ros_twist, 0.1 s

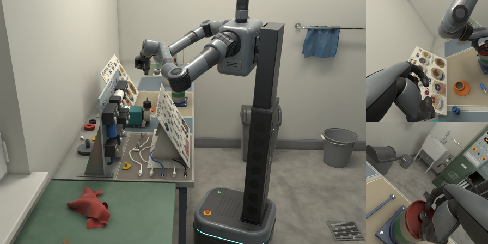R 461 -175 127, -5 -1 -100, -89 -46 5, 10, tips 17 28 107, 26 64 109, 6 44 75, -13 40 67. L 540 137 284, 12 -10 -99, -75 65 -15, 11, tips 17 -27 108, 26 -66 110, 6 -43 75, -13 -40 66. Base. Camera -446 2035 949, 34 -85 -41, -93 -37 1

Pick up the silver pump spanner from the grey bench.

right_twist: {linear: {x: 0.000, y: -0.002, z: -0.004}, angular: {x: 0.00, y: 0.00, z: 0.50}}
right_gripper: {position: 0.010}
right_thumb: {thumb_x: 0.000, thumb_y: 0.000, thumb_z: 0.000}
right_index: {index_x: 0.000, index_y: 0.000, index_z: 0.000}
right_middle: {middle_x: 0.000, middle_y: 0.000, middle_z: 0.000}
right_ring: {ring_x: 0.000, ring_y: 0.000, ring_z: 0.000}
left_twist: {linear: {x: 0.000, y: 0.000, z: 0.000}, angular: {x: 0.00, y: 0.00, z: 0.00}}
left_gripper: {position: 0.011}
left_thumb: {thumb_x: 0.000, thumb_y: 0.000, thumb_z: 0.000}
left_index: {index_x: 0.000, index_y: 0.000, index_z: 0.000}
left_middle: {middle_x: 0.000, middle_y: 0.000, middle_z: 0.000}
left_ring: {ring_x: 0.000, ring_y: 0.000, ring_z: 0.000}
cmd_vel: {linear: {x: 0.000, y: 0.000}, angular: {z: 0.00}}
